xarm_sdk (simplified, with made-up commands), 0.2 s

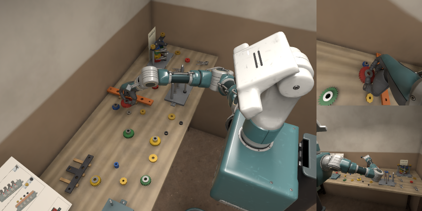R 586 -266 103, 8 19 -98, 95 -32 1, 11, tips 18 28 107, 18 64 108, 6 45 62, -10 43 56, -22 42 50. Base. Camera 141 380 924, 27 -62 -74, -92 -40 0
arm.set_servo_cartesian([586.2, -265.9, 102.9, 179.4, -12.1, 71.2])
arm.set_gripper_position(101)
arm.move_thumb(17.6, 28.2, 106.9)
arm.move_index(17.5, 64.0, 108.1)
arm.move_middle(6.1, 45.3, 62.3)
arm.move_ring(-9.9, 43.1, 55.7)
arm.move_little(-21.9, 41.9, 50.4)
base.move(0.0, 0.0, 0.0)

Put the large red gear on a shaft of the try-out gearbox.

arm.set_servo_cartesian([549.9, -319.0, 126.2, 179.5, -12.1, 84.2])
arm.set_gripper_position(0)
arm.move_thumb(18.3, 38.5, 101.9)
arm.move_index(19.7, 51.9, 102.2)
arm.move_ring(-10.0, 43.3, 55.6)
arm.move_little(-21.5, 41.9, 50.3)
base.move(0.0, -0.1, 0.0)
